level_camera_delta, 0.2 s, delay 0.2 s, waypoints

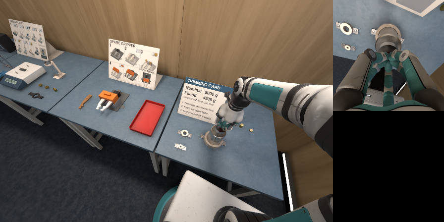R 281 574 339, 0 100 -1, 55 -1 -83, 5, tips 0 -11 145, 10 -3 145, 7 9 145, -6 8 145, -10 -4 145. Base. Camera 750, 0 80 60, 100 0 0

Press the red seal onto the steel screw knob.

R500511499500499500495t500499500i499500500m499500500r500500500l501500500 B501501500
